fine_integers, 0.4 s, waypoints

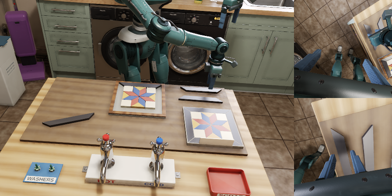R 492 -23 859, 0 -1 -100, 70 -72 1, 38. L 416 148 1110, 0 0 -100, 0 -100 0, 110. Base. Camera 981 -984 1546, -54 57 -61, 69 72 5
49206,-2263,85902,29052,11747,-8,3821,41608,14831,111018,-31411,3,-5,11000,0,0,0

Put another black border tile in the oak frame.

47411,-3732,83094,29120,11781,-19,3880,41629,14833,111039,-31415,0,-1,11000,-15,14,-1
